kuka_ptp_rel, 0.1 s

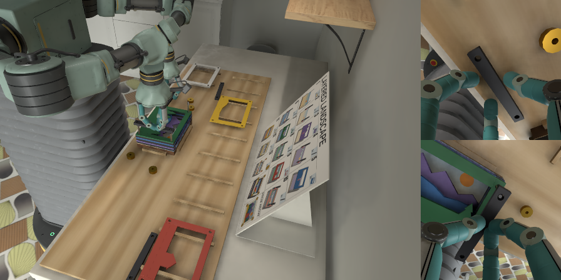R joints 102 30 -100 112 -112 99 -39, 445 -106 939, 0 0 -100, -1 -100 0, 3, tips 0 -16 146, 5 3 146, -5 3 146. L joints 79 45 -91 133 -136 108 52, 360 179 850, 0 0 -100, 100 -2 0, 33, tips 0 25 146, 21 -12 146, -21 -12 147. Torso joints 325. Base. Camera 770 -735 1499, -19 73 -66, 96 28 3

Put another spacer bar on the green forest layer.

R: PTP_REL {A1 -0.30, A2 -0.01, A3 -0.11, A4 0.05, A5 -0.25, A6 -0.21, A7 0.19}
R: GRIP(27.4)
L: PTP_REL {A1 -0.03, A2 -0.03, A3 -0.01, A4 -0.05, A5 -0.03, A6 -0.02, A7 0.00}
L: GRIP(34.1)
